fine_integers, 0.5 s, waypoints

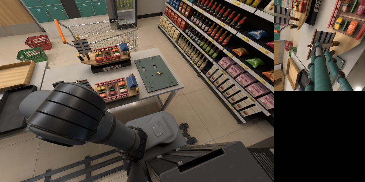R 431 392 235, 78 -2 -63, -33 -86 -39, 35. Base. Camera 5 148 728, 50 -16 -85, -30 -95 0
43054,39207,23489,-25580,7104,-12348,3534,0,0,0

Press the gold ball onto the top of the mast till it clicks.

43110,39239,32264,-25573,7111,-12349,3535,-1,-4,0
